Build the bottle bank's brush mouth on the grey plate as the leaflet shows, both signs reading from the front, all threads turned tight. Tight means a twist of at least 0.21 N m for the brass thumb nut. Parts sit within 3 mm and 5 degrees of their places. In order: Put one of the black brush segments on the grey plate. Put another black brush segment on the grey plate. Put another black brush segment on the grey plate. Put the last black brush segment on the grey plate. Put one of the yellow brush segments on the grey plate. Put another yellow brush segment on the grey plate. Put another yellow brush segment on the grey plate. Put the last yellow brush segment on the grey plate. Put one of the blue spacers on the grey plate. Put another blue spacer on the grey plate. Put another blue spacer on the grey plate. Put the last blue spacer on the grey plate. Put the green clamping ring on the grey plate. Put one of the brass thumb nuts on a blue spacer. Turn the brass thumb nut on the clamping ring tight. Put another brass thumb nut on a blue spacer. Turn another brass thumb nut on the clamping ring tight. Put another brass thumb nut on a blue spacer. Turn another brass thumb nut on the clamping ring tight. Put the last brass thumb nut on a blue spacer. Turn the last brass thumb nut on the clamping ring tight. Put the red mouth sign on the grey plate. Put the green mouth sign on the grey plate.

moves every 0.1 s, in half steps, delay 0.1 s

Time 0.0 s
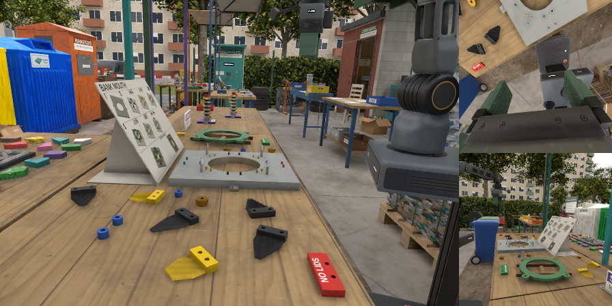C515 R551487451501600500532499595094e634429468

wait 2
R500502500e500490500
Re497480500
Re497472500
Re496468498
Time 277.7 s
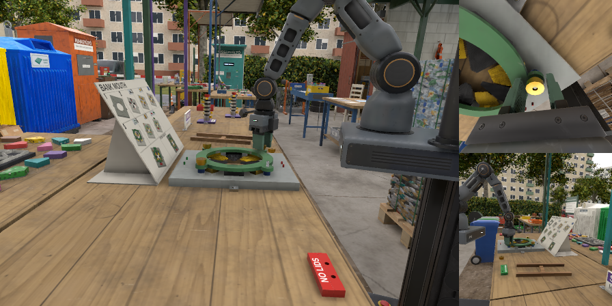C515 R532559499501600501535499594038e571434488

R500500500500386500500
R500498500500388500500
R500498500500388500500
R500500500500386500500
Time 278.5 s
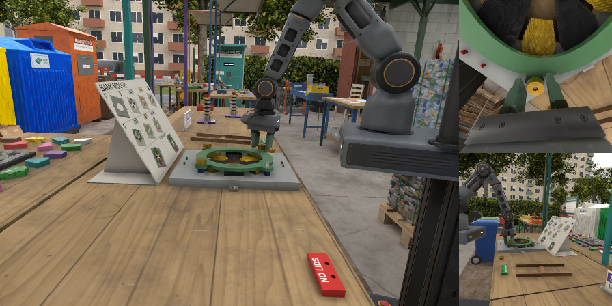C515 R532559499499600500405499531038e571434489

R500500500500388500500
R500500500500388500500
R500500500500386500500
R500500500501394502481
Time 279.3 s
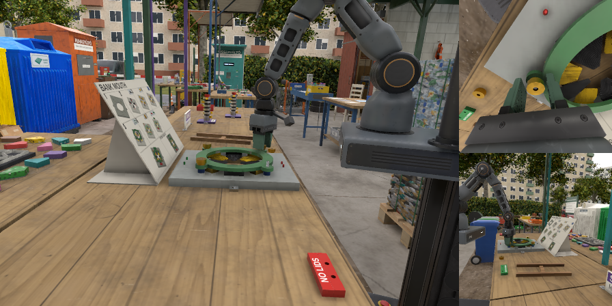C515 R532559499499600499442499419029e571434489

hold
hold
hold
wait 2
R500500500500548500500
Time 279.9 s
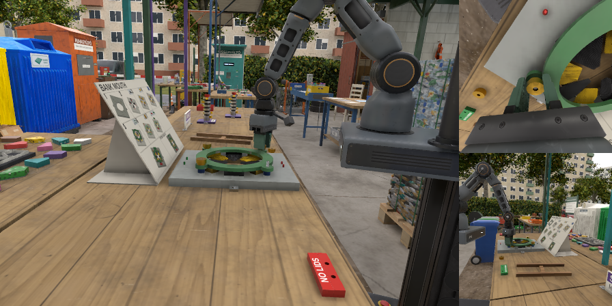C515 R532559499499600499441499419027e571434489

R500500500500596500500
R500500500497610500500
R500500500497612500500
R500500500498612501500
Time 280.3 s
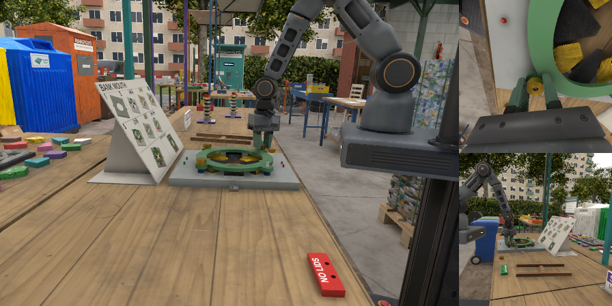C515 R532559499499600500401499484027e571434489

R501500502500614500500
R501500502498614501500
R501500502498612501500
R501500502498612501500
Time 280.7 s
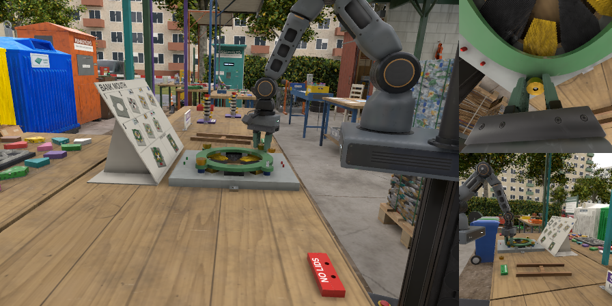C515 R531559499499600501423499564027e571434488

R501500502498614501500
R501500502498614501500
R501500502500614500500
R501500502497612500500
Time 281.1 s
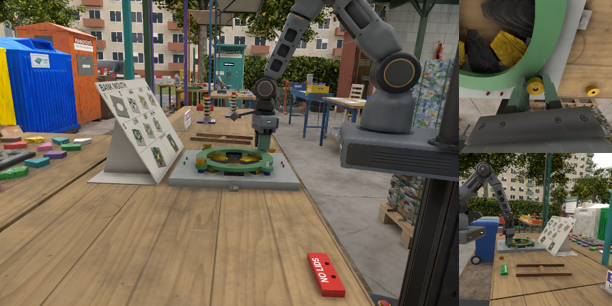C515 R531559499500600502499498600027e571434488

R503500500498612501500
R503500500498614501500
R503500500497614500500
R503500500497612500500
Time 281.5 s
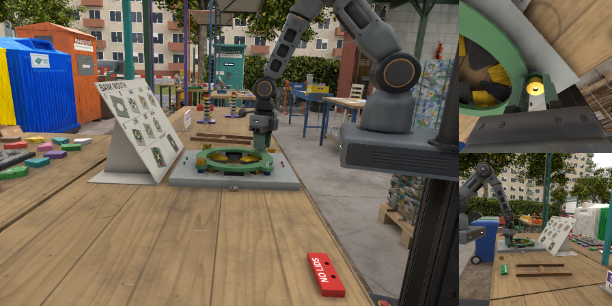C515 R532559499501600501575499566027e571434489

R502500499498612501500
R502500499498614501500
R502500499498614501500
R502500499498612501500
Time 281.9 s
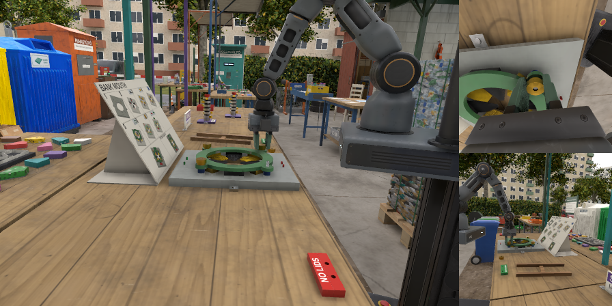C515 R532559499501600500599499486027e571434489

R500500500498612501500
R500500500498612501500
R500500500498614501500
R500500500498614501500
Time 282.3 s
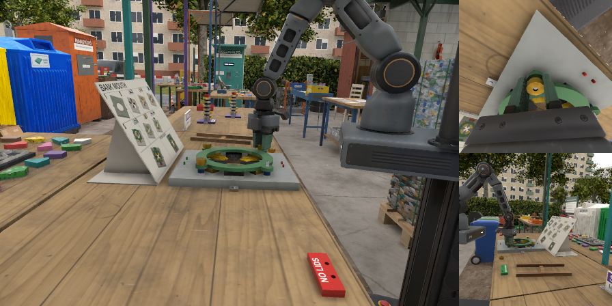C515 R532559499501600499554499416027e571434489

R500500500498604501511
R500500500498564501500
R500500500498524501500
hold
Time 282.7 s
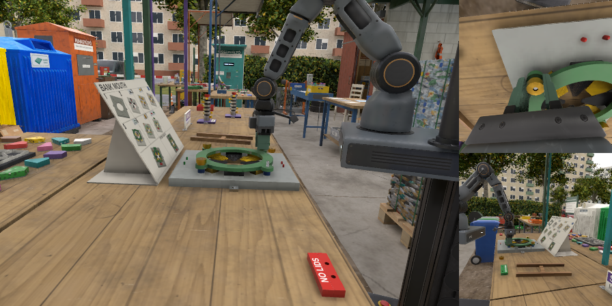C515 R532559499500600499506499400038e571434489

hold
hold
hold
hold
R500500500500452500500
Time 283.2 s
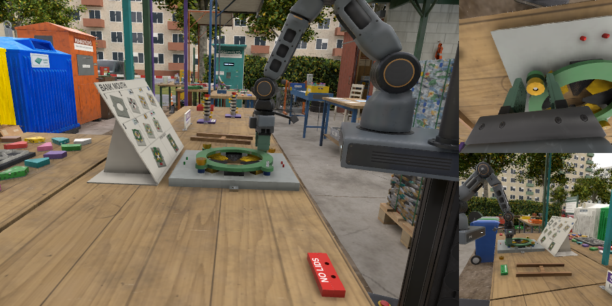C515 R532559499500600499506499400038e571434489

R500500500502404499500
R500500500502388499500
R500500500500386500500
R501500502500386500500
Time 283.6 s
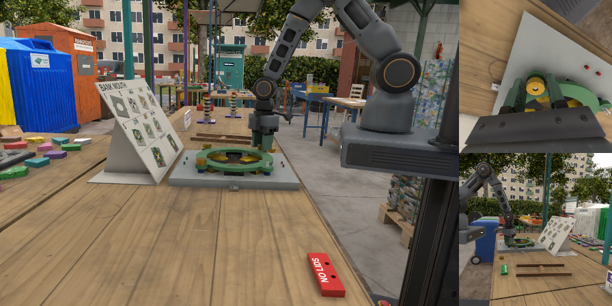C515 R532559499501600499575499434038e571434489

R501500502500388500500
R500500500500388500500
R500500500502386499500
R500500500502386499500
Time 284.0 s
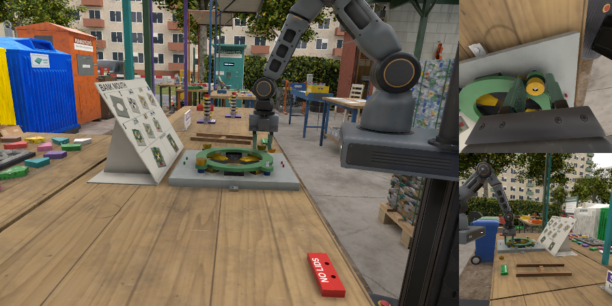C515 R532559499501600500599499514038e570435489

R500500500500388500500
R500498500500388500500
R500498500500388500500
R500500500500388500500
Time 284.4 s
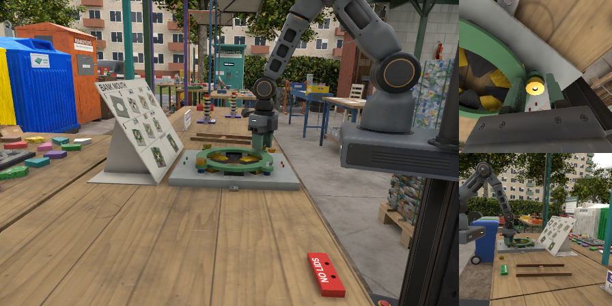C515 R532559499501600501554499584038e571434489

R500500500501388502500
R500500500501386502500
R500500500502386499500
R500500500502388499500
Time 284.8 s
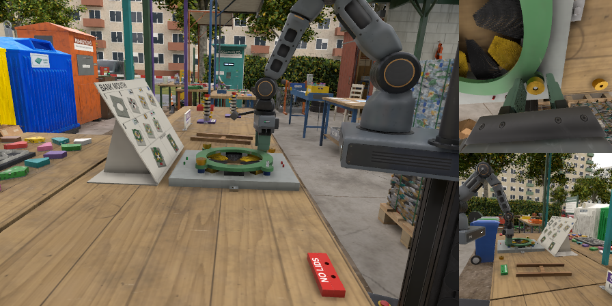C515 R532559499500600501461499592038e571434488

R500500500500388500500
R500500500500388500500
R500500500500388500500
R500500500501386502500
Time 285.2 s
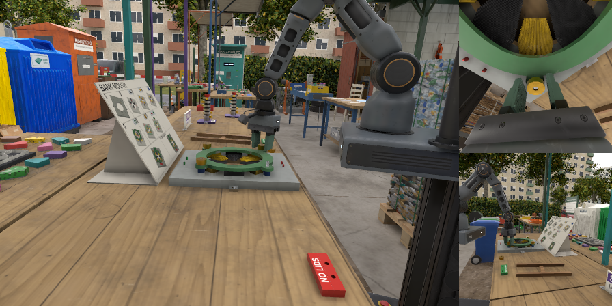C515 R532559499499600500405499531038e571434489

R500500500501386502500
R500500500502388499500
R500500500502388499500
R500500500500386500500
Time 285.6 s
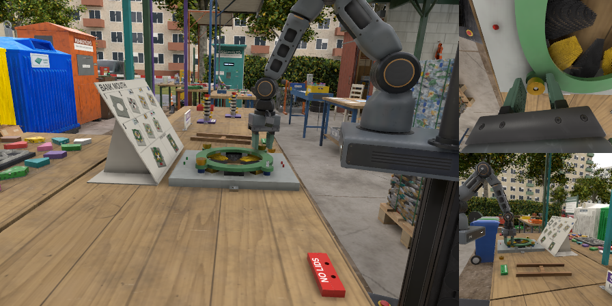C515 R532559499499600500410499457038e571434489

R500500500500394500481
R500500500501436502500
R500500500501478502500
hold
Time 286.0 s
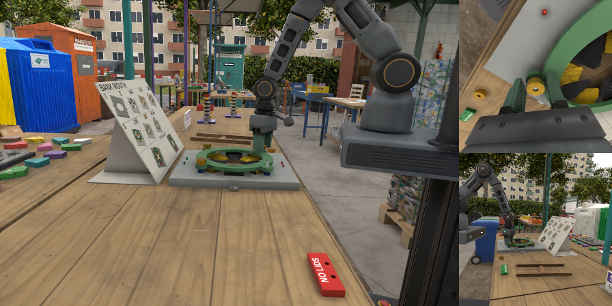C515 R532559499499600499442499419029e571434489

hold
hold
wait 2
R500500500499548498500
R500500500499596498500
